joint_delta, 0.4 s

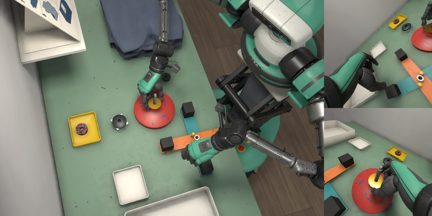R joints 102 64 -101 121 60 -43 76, 517 -114 73, -2 42 -90, 100 5 0, 29, tips 14 17 124, 14 77 125, 6 45 62, -10 43 56, -22 42 50. L joints 87 61 -66 119 67 -75 39, 523 166 153, 0 1 -100, -95 31 1, 40, tips 15 -9 124, 15 -85 125, 6 -43 74, -10 -40 66, -22 -38 59. Torso joints 189. Camera 879 400 1369, -26 -33 -91, -84 54 5

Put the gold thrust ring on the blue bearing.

R491500498497488506504505t500496500i499503500m500499501r500499501l501499500 L499500499500499501500499t500500501i500500500m500500500r500500500l501500500
